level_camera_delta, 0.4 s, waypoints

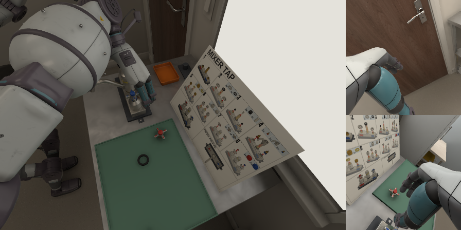R -97 442 358, 1 100 1, 55 1 -84, 55, tips 21 21 153, 34 97 155, 9 95 154. L -435 413 995, 0 100 0, -91 0 -41, 119, tips 22 14 152, 30 -130 154, 6 -130 154. Base. Camera 618, 2 85 52, 100 -2 0

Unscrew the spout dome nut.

R453487570500537502493t501503500i500494500m500496500 L500500500500500500500 B500500500
